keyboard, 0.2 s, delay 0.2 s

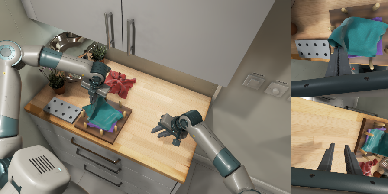R 114 941 502, -41 88 24, -82 -47 33, 28. L -219 933 674, -23 97 11, 91 26 -33, 2. Base. Camera 1092, 5 79 61, 100 -6 0

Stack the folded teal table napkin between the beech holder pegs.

R> d1 f1 s1 L> d11 f11 s4 j1 z2
